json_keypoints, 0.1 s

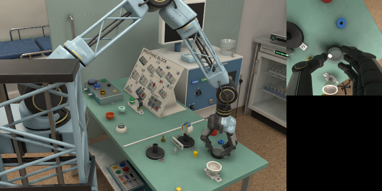R 194 -662 39, 0 0 -100, -32 -95 0, 48, tips 0 -32 175, 30 27 177, 0 39 179, -30 24 176. Base. Camera -779 -287 790, 89 -4 -45, -5 -100 0
{"arm": {"points": [194.2, -662.1, 158.6, 205.2, -630.0, 38.6, 183.3, -694.1, 38.6], "thumb": [0.0, -32.2, 174.7], "index": [30.3, 26.9, 176.8], "middle": [0.0, 38.7, 178.5], "ring": [-30.3, 23.8, 176.0]}, "base": [0.0, 0.0, 0.000]}

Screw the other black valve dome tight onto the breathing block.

{"arm": {"points": [194.2, -662.3, 158.9, 202.8, -637.1, 38.9, 185.8, -687.1, 38.8], "thumb": [0.0, -18.5, 171.5], "index": [30.3, 22.1, 175.7], "middle": [0.0, 19.6, 174.8], "ring": [-30.3, 22.0, 176.0]}, "base": [0.2, 0.0, 0.000]}
